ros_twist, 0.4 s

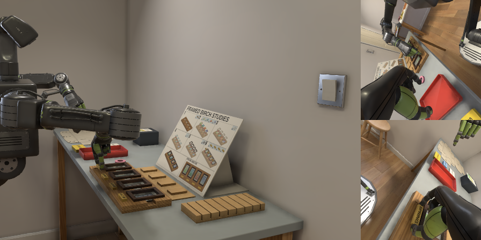R 329 3 47, 8 -4 -100, 0 100 -4, 30, tips 15 15 124, 16 76 125, 6 45 63, -11 42 56, -22 42 51. L 316 336 164, 42 -4 -91, 9 100 0, 38, tips 15 -11 125, 15 -82 125, 6 -44 74, -10 -41 66, -21 -39 60. Base. Camera -1 -1382 461, 43 89 -16, 90 -44 3

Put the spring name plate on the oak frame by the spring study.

right_twist: {linear: {x: -0.015, y: 0.024, z: -0.024}, angular: {x: 0.02, y: 0.04, z: -0.04}}
right_gripper: {position: 0.015}
right_thumb: {thumb_x: 0.000, thumb_y: 0.000, thumb_z: 0.000}
right_index: {index_x: 0.000, index_y: 0.000, index_z: 0.000}
right_middle: {middle_x: 0.000, middle_y: 0.000, middle_z: 0.000}
right_ring: {ring_x: 0.000, ring_y: 0.000, ring_z: 0.000}
right_little: {little_x: 0.000, little_y: 0.000, little_z: 0.000}
left_twist: {linear: {x: 0.000, y: 0.000, z: 0.000}, angular: {x: 0.00, y: 0.00, z: 0.00}}
left_gripper: {position: 0.038}
left_thumb: {thumb_x: 0.000, thumb_y: 0.000, thumb_z: 0.000}
left_index: {index_x: 0.000, index_y: 0.000, index_z: 0.000}
left_middle: {middle_x: 0.000, middle_y: 0.000, middle_z: 0.000}
left_ring: {ring_x: 0.000, ring_y: 0.000, ring_z: 0.000}
left_little: {little_x: 0.000, little_y: 0.000, little_z: 0.000}
cmd_vel: {linear: {x: 0.000, y: 0.000}, angular: {z: 0.000}}
